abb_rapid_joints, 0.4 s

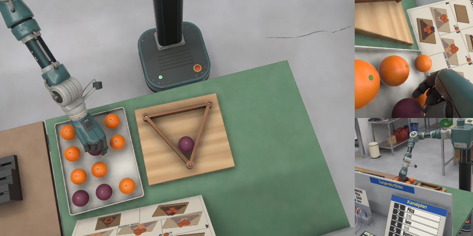R joints 78 75 -109 91 47 -11 12, 574 -416 43, 33 -26 -90, 83 54 15, 39, tips 15 10 124, 15 84 125, 6 43 74, -10 40 66, -21 39 60. Torso joints 767. Base. Camera 813 -194 1100, -24 6 -97, 25 97 0
MoveAbsJ [77.8,75.4,-109.4,90.8,47.3,-10.8,12.3], vmax, fine, tool0;
g_MoveTo 39.1;
Set_thumb [15.3,9.6,123.9];
Set_index [15.2,84.1,125.2];
Set_middle [6.4,43.3,74.2];
Set_ring [-9.6,40.2,65.6];
Set_little [-21.4,38.9,59.6];
Set_torso [767.2];
Set_base [0.0,0.0,0.0];

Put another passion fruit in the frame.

MoveAbsJ [77.3,75.4,-108.8,90.8,46.6,-10.8,12.8], vmax, fine, tool0;
g_MoveTo 24.8;
Set_thumb [15.3,20.4,123.9];
Set_index [15.3,73.2,125.2];
Set_middle [6.4,43.3,74.3];
Set_ring [-9.6,40.2,65.4];
Set_little [-21.2,38.9,59.7];
Set_base [0.0,0.1,0.0];
